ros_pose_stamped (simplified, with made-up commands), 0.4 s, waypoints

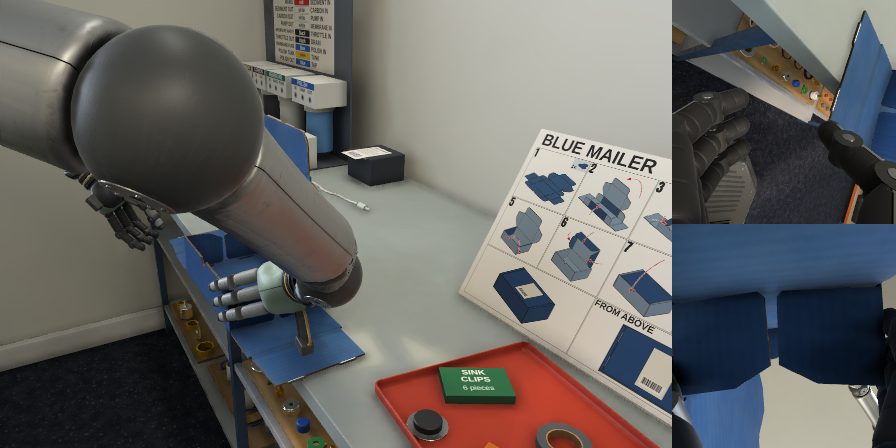R 503 -84 850, -1 86 -51, -100 -1 0, 126, tips 0 -89 137, 23 76 145, 0 78 144, -23 78 144. L 399 339 805, 54 -46 -70, 30 -68 67, 54, tips 0 36 145, 23 -35 147, 0 -35 147, -23 -35 147. Base. Camera 254 -783 1265, 43 82 -39, 89 -46 0
right_pose: {position: {x: 0.5026, y: -0.0838, z: 0.8497}, orientation: {x: -0.619, y: 0.610, z: 0.353, w: 0.347}}
right_gripper: {position: 0.1261}
right_thumb: {thumb_x: 0.0000, thumb_y: -0.0892, thumb_z: 0.1367}
right_index: {index_x: 0.0230, index_y: 0.0758, index_z: 0.1449}
right_middle: {middle_x: 0.0000, middle_y: 0.0781, middle_z: 0.1439}
right_ring: {ring_x: -0.0230, ring_y: 0.0784, ring_z: 0.1438}
left_pose: {position: {x: 0.3993, y: 0.3391, z: 0.8055}, orientation: {x: 0.889, y: 0.246, z: 0.218, w: 0.318}}
left_gripper: {position: 0.0537}
left_thumb: {thumb_x: 0.0000, thumb_y: 0.0363, thumb_z: 0.1453}
left_index: {index_x: 0.0230, index_y: -0.0350, index_z: 0.1465}
left_middle: {middle_x: 0.0000, middle_y: -0.0351, middle_z: 0.1468}
left_ring: {ring_x: -0.0230, ring_y: -0.0348, ring_z: 0.1469}
base: {forward: 0.0000, left: 0.0000, turn_left: 0.000}

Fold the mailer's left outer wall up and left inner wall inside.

right_pose: {position: {x: 0.5027, y: -0.0831, z: 0.8484}, orientation: {x: -0.618, y: 0.610, z: 0.352, w: 0.349}}
right_thumb: {thumb_x: 0.0000, thumb_y: -0.0833, thumb_z: 0.1407}
right_index: {index_x: 0.0230, index_y: 0.0688, index_z: 0.1476}
right_middle: {middle_x: 0.0000, middle_y: 0.0771, middle_z: 0.1446}
right_ring: {ring_x: -0.0230, ring_y: 0.0800, ring_z: 0.1428}
left_pose: {position: {x: 0.4004, y: 0.3379, z: 0.8030}, orientation: {x: 0.887, y: 0.249, z: 0.217, w: 0.322}}
left_gripper: {position: 0.0534}
left_thumb: {thumb_x: 0.0000, thumb_y: 0.0366, thumb_z: 0.1454}
left_index: {index_x: 0.0230, index_y: -0.0353, index_z: 0.1465}
left_middle: {middle_x: 0.0000, middle_y: -0.0350, middle_z: 0.1469}
left_ring: {ring_x: -0.0230, ring_y: -0.0351, ring_z: 0.1470}
